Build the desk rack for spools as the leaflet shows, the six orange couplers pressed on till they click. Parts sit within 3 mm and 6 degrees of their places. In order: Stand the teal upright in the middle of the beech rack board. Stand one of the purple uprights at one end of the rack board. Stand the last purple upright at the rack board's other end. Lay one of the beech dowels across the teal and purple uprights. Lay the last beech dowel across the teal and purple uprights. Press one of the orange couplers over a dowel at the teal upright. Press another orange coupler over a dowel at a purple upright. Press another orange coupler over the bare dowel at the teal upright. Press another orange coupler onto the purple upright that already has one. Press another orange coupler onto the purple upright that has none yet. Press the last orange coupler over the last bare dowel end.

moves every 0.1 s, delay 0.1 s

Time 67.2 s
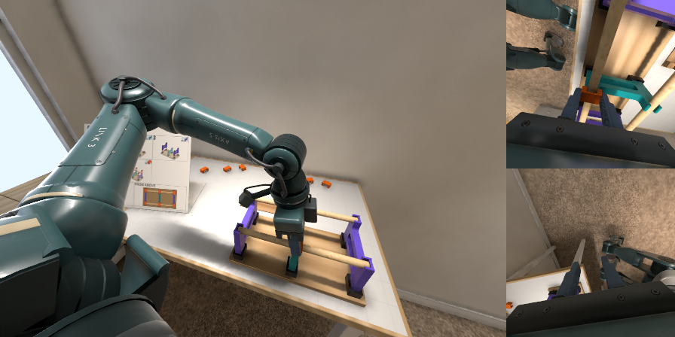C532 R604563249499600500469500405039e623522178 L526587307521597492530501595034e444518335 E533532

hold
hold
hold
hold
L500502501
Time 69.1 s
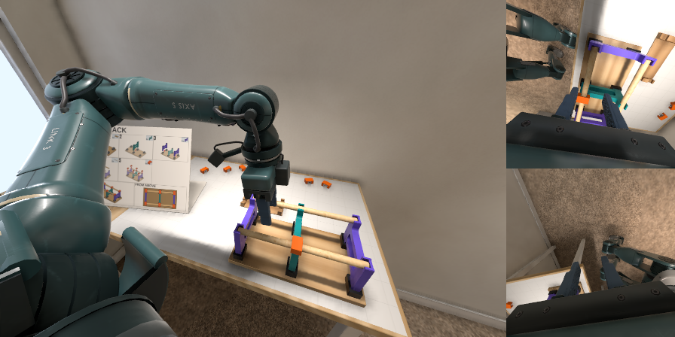C532 R604563249499600500469500405039e623522178 L507570316513599496530500595045e426516329 E533532

L446489524502500507500
L450491523502500507500
L461493519502500506500
L474496512
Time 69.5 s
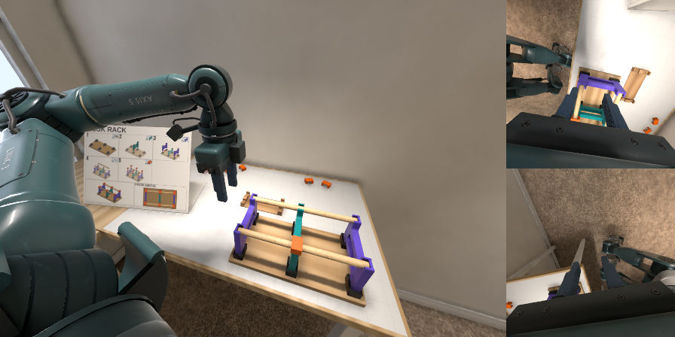C532 R604563249499600500469500405039e623522178 L482564327503600499530500595045e407525320 E533532

L487498506501500502500
hold
L500500501
hold
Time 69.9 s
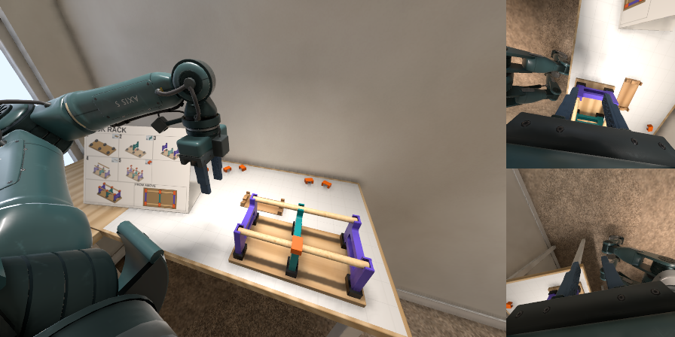C532 R604563249499600500469500405039e623522178 L477563329500600500530500595045e405527319 E533532

hold
B500502504
B501506510
B502511516
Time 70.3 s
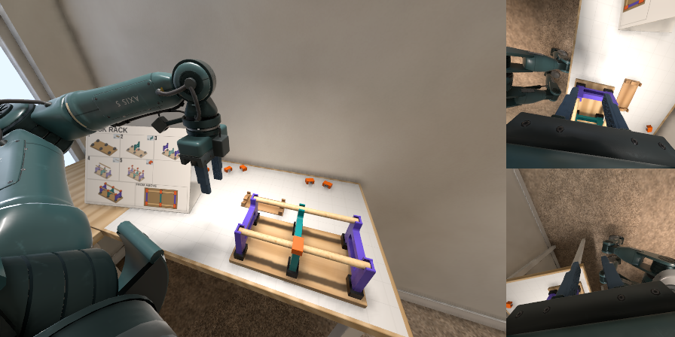C532 R603563249499600500469500405039e623522177 L477563330500600500530500595045e405527319 E533532

B503515523
B504519530
B504523536
B505526541
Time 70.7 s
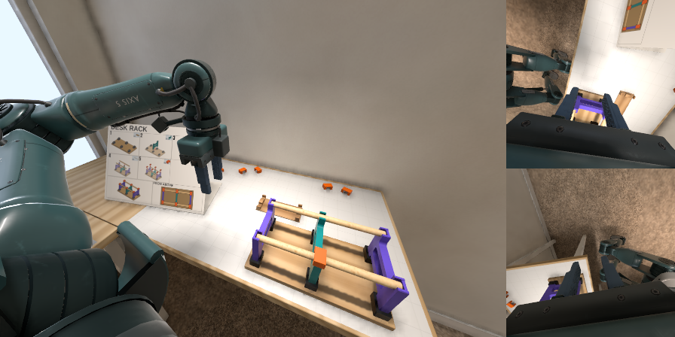C532 R603563249499600500469500405039e623522178 L477563330500600500530500595045e405527319 E533532

B505529546
B505532549
B505534552
B506535556
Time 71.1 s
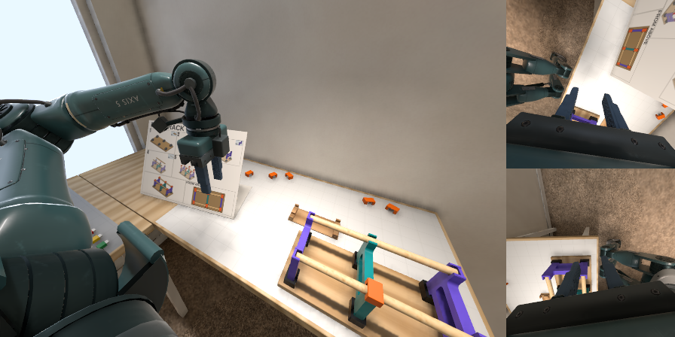C532 R603563249499600500469500405039e623522178 L477563330500600500530500595045e405527319 E533532

B506536559
B506538560
B506538560
B506538559
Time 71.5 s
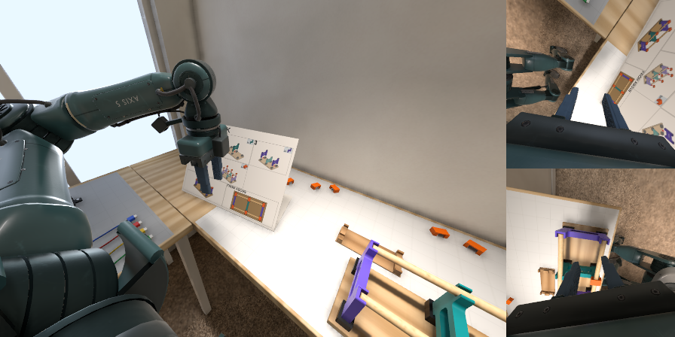C532 R603563249499600500469500405039e623522173 L477563330500600500530500595045e409527320 E533532

B505536557
B505536556
B505534553
B506532550
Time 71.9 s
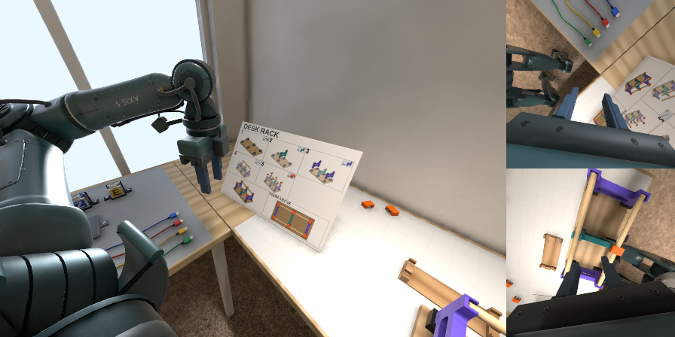C532 R604563249499600500469500405039e623522178 L477563329500600500530500595045e405527319 E533532

B505528546
B504525541
B504522535
B504519530
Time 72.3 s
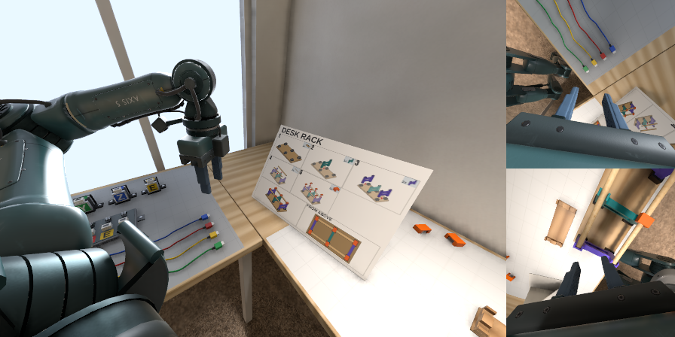C532 R604563249499600500469500405039e623522175 L477563330500600500530500595045e407527319 E533532

B503515523
B502510516
B501506510
hold
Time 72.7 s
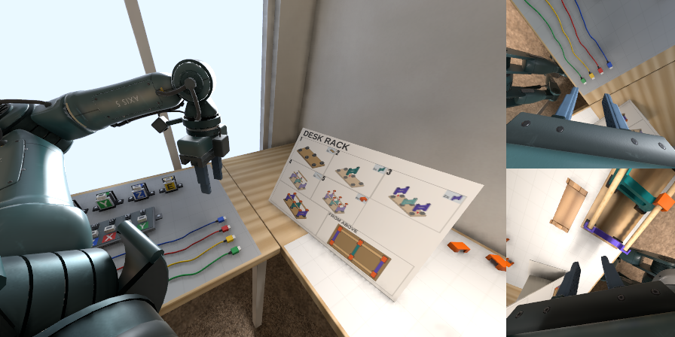C532 R604563249500600500469500405039e623522178 L477563329500600500530500595045e405527319 E533532

hold
hold
hold
hold
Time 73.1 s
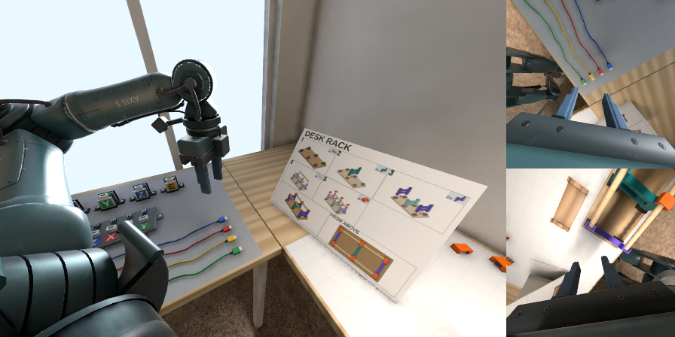C532 R604563249499600500469500405039e623522178 L477563329500600500530500595045e405527319 E533532

E497499
E483499
E459498
E428498
E398497
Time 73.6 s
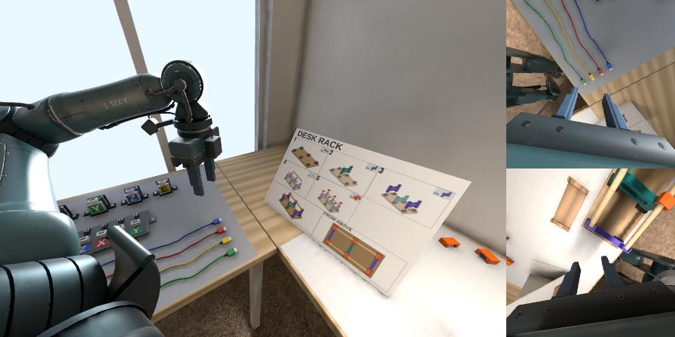C532 R602563256499600500476500403039e626522186 L470563328500600500524500597045e399527313 E529532

E372496
E353495
E343495
E339494
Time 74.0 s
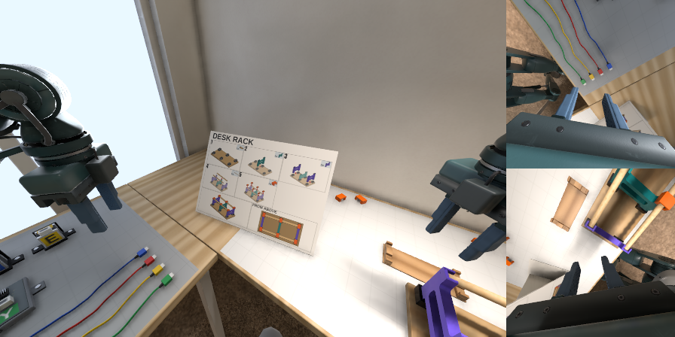C531 R569564307499600500534500406039e628522262 L420563294500600500466500594045e369527241 E495531

E343495
E356495
E377496
E403497
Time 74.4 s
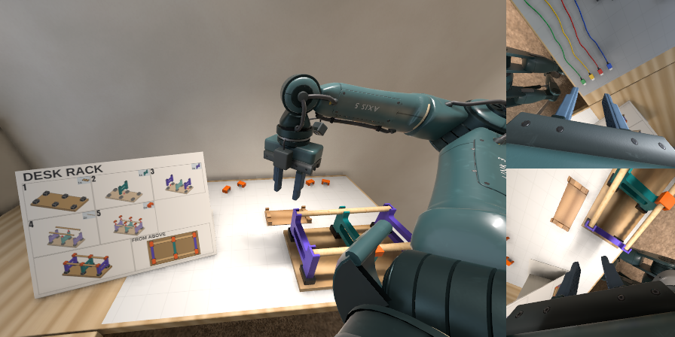C530 R513564331499600500581500441039e587523328 L397564236500600500419500558045e385528164 E461530

E435498
hold
hold
hold
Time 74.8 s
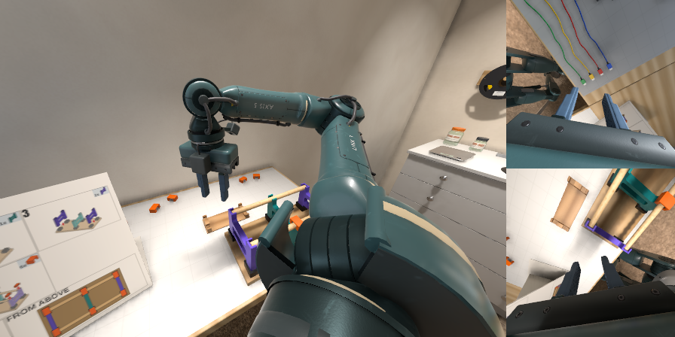C529 R477564329500600499596500472039e548523351 L400564200500600500404500527045e413528128 E441529

hold
hold
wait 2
R495505508500494501511
R488511518500488503500
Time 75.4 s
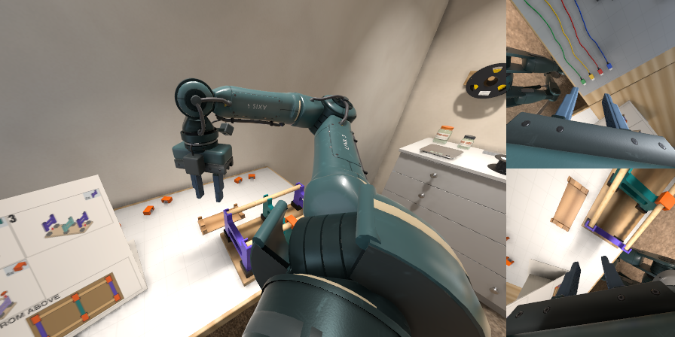C529 R475564329500600499597500474039e546523351 L401564199500600500403500526045e415528127 E440529

R481518528500480505500
R476523536501474506500
R468526538501471507500
R461527534502469507500
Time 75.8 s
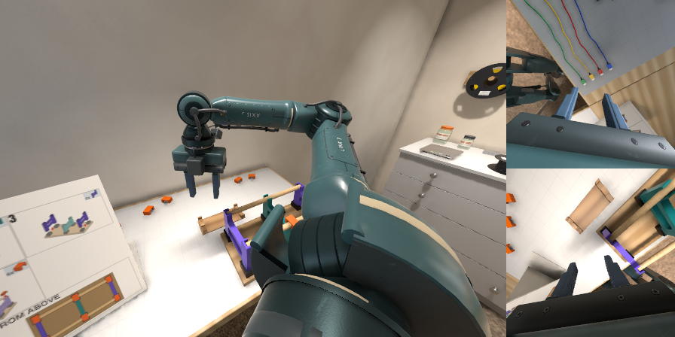C529 R466573342493600498599508507050e543527353 L401564199500600500403500526045e415528127 E440529

R454525526504468508500
R448522519504469508500
R445519511505470508500
R442517506506469509500
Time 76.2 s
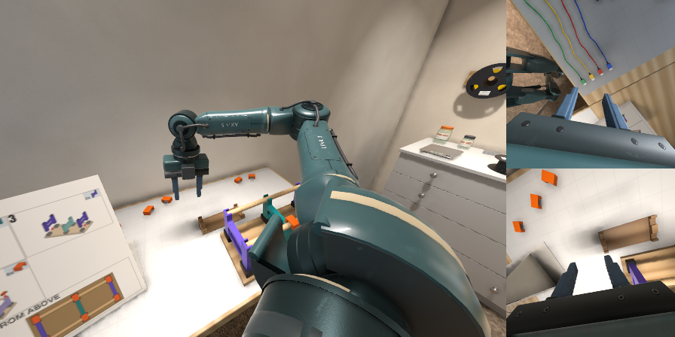C529 R445583353483599497584516551050e527526355 L401564199500600500403500526045e415528127 E440529

R441515502506469509500
R441514498506470509500
R440514496508470509500
R440514495509470509500
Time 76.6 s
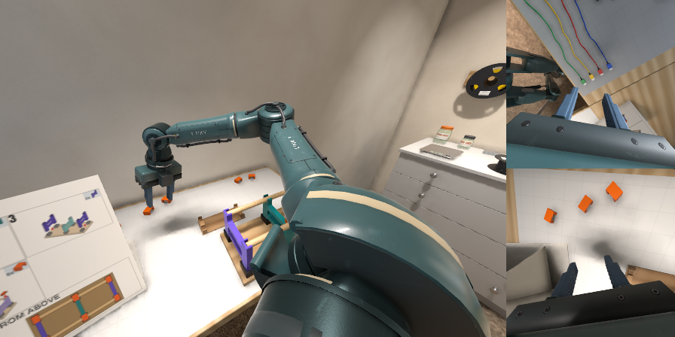C529 R424589353474597496555518581050e512528354 L401564199500600500403500526045e415528127 E440529

R441514495509471509500
R442514495509471509500
R444516495510472509500
R450517495510476508500
